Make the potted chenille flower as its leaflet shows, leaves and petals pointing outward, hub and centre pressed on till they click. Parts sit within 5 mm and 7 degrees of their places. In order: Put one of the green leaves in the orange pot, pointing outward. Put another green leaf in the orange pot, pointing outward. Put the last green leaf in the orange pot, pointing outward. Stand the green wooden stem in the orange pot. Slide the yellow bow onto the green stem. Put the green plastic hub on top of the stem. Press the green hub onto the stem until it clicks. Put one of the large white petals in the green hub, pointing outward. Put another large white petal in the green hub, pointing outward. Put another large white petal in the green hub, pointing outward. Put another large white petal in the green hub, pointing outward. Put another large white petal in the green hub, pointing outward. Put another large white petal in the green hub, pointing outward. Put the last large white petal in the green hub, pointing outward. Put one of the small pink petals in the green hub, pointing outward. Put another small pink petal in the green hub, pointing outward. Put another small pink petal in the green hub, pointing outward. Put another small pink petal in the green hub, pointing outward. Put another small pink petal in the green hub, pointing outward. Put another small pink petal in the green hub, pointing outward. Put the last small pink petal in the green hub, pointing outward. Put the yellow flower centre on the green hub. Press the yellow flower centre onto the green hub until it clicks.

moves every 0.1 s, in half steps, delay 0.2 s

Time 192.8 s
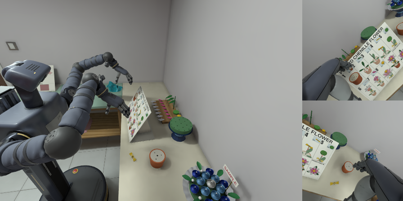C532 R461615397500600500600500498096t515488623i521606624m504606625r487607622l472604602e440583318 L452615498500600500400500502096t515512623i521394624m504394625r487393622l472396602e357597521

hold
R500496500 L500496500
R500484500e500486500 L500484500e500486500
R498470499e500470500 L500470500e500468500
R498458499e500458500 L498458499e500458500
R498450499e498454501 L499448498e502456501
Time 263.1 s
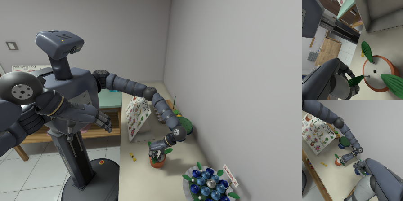C532 R453584332500600500585500553096t515488623i521606624m504606625r487607622l472604602e390580268 L515671367491594467595498467009t515471624i515437625m507457571r490460562l478460556e505605437

L500504500
hold
hold
L500494500t500497499i501503499
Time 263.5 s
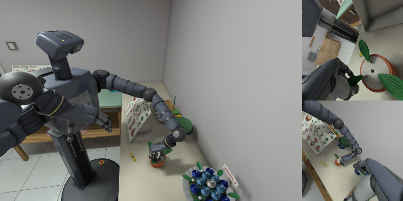C532 R453584332500600500585500553096t515488623i521606624m504606625r487607622l472604602e390580268 L515674367491594467594498467007t515470624i515438625m507457571r490460562l478460556e505606436

L500488500
L500484500
L500484500i500502500
L500480500
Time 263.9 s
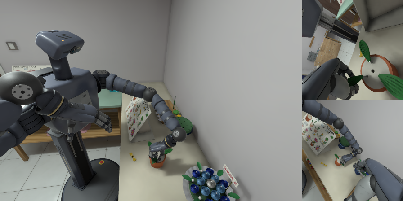C532 R453584332500600500585500553096t515488623i521606624m504606625r487607622l472604602e390580268 L515673367491594467594498467006t515469624i516439625m507457571r490460562l478460556e505606436

L498474502e505480508
L498462502e507474507
L500454500e505474508
L500460500
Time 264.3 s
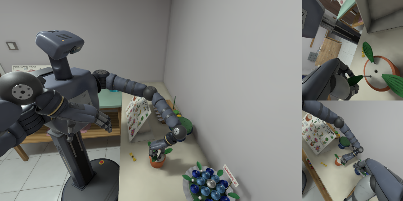C532 R453584332500600500585500553096t515488623i521606624m504606625r487607622l472604602e390580268 L515668367491594467594498467006t515469624i516438626m507457571r490460562l478460556e506603437

L500472502
L500486500
hold
L500500500
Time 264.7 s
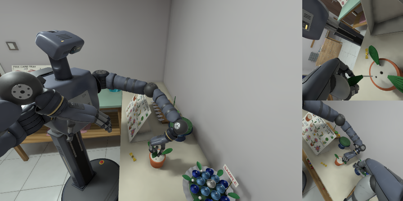C532 R453584332500600500585500553096t515488623i521606624m504606625r487607622l472604602e390580268 L515661368491594467594498467006t515469624i516438626m507457571r490460562l478460556e507599439

hold
L500502500500502500500
L500508500502508496500
L500514502505512491500
L500514502505510493500
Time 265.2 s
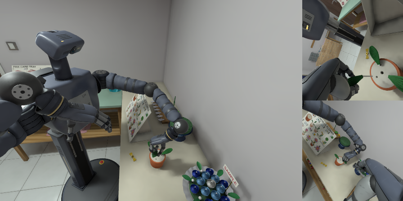C532 R453584332500600500585500553096t515488623i521606624m504606625r487607622l472604602e390580268 L515660367491594467594498467006t515469624i516439626m507457571r490460562l478460556e507599439

L500514500502504496500
L500514500500502498500
L500512500
L498510500
